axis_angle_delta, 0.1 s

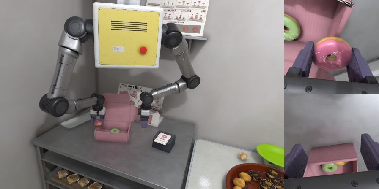R 134 -145 139, 0 0 -100, -97 23 0, 94. L 222 164 108, 11 0 -99, 12 99 1, 59. Base. Camera -911 87 722, 92 -18 -34, -17 -98 5

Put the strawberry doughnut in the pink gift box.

right position: 0.0 0.0 0.0; rotation: -0.03 -0.10 -0.99 0.1
left position: -3.5 -5.0 -0.1; rotation: -0.03 0.07 -1.00 6.5; gripper: 5.8
